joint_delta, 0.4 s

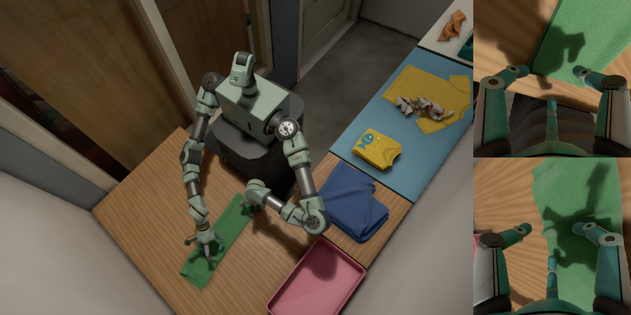R joints 59 -9 -66 60 61 -70 -149, 612 205 833, 40 46 -79, -52 -60 -61, 74, tips 0 -45 147, 39 23 147, -39 23 146. L joints 69 57 -98 141 -142 85 37, 297 186 822, 1 -21 -98, 90 -42 10, 76, tips 0 45 146, 41 -26 147, -39 -23 146. Torso joints 360. Base. Camera 542 605 2204, -24 -41 -88, -67 73 -16

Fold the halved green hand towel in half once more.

R521522503562583354593501t500500500i500500500m500500500 L556531519464581519422498t500500500i498502499m500500500 B500500500
